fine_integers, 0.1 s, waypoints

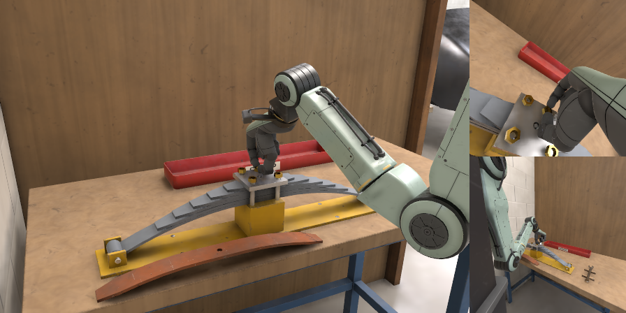R 553 -127 135, 2 -1 -100, 80 -60 2, 2, tips 22 42 128, 24 73 130, 8 53 81, -13 49 73. Base. Camera 85 653 516, 53 -77 -35, -82 -57 0
55278,-12656,13470,27953,13903,145,176,2229,4196,12802,2396,7301,13032,825,5262,8127,-1318,4945,7260,0,0,0

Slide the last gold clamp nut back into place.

55205,-12656,13564,27954,13902,146,23,2255,4712,12616,2495,6762,12818,825,5313,7935,-1315,4964,7156,-40,1,-4
